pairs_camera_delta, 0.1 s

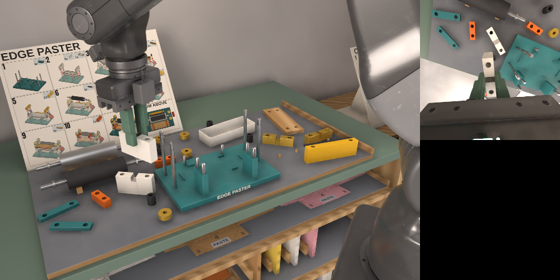R -136 -7 705, 3 88 47, 60 -40 70, 18. Base. Camera 1319, -4 -88 -48

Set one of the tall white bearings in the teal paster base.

position x=+24 y=-35 z=+20 rotation rx=+0.5 ry=+12.8 rz=+6.9 grip=-18
